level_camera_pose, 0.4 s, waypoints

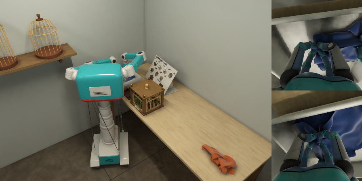R -151 1310 2196, 0 100 1, -41 0 -91, 2, tips 0 -8 121, 12 0 121, 0 8 122, -11 0 119. L -259 1314 2129, 12 99 8, 31 -12 94, 0, tips 0 10 122, 7 0 119, 0 -4 122, -10 0 121. Base. Camera 1353, -1 59 81, 100 2 0
R462828799500600501459500409002t500500500i500500500m500500500r500500500 L435828782512599508531488594000t500500500i500500500m500500500r500500500 B500500500

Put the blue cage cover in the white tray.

R463828799500600501459501409000t500493500i501500499m500504498r497500500 L435829782512599508531489594000t500505498i506500500m500494497r498500498
